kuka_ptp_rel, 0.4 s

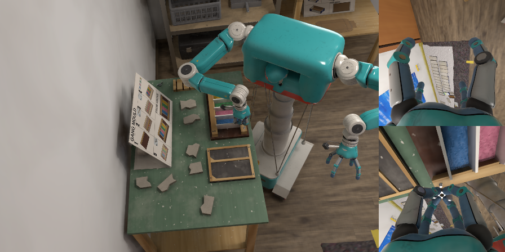R joints 69 37 -64 118 80 -93 -61, 343 -80 81, -4 8 -100, -89 45 7, 9, tips 0 -11 121, 11 0 121, 0 11 121, -11 0 121. L joints 63 101 -67 136 -113 68 -50, 399 419 145, 44 17 -88, -26 -92 -30, 124, tips 0 69 123, 68 0 123, 0 -69 123, -68 0 124. Torso joints 443. Base. Camera 1235 358 1509, -43 -38 -82, -54 84 -11

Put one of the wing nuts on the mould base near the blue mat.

R: PTP_REL {A1 -0.84, A2 -1.82, A3 -1.56, A4 -2.37, A5 -1.00, A6 0.91, A7 -2.14}
R: GRIP(0.0)
L: PTP_REL {A1 -0.04, A2 0.04, A3 -0.03, A4 -0.06, A5 0.00, A6 -0.11, A7 -0.07}
L: GRIP(123.6)
